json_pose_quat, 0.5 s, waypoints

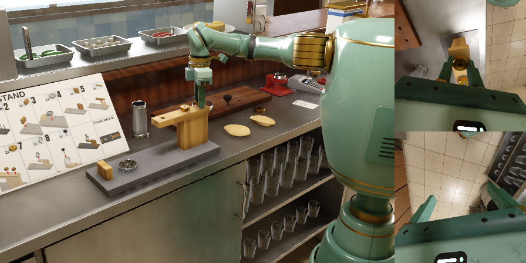R 335 -340 1183, 0 0 -100, 22 98 0, 110. L 66 570 1074, -1 0 -100, -89 -45 1, 29. Base. Camera -1148 356 1557, 89 16 -43, 18 -98 1
{"right": {"position": [0.335, -0.340, 1.183], "rotation": [0.000, -0.108, -0.994, 0.000], "gripper": 0.110}, "left": {"position": [0.066, 0.570, 1.074], "rotation": [0.002, 0.851, -0.526, -0.003], "gripper": 0.029}, "base": [0.000, 0.000, 0.000]}

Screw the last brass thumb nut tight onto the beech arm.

{"left": {"position": [0.065, 0.570, 1.074], "rotation": [0.002, 0.434, -0.901, 0.001], "gripper": 0.016}}
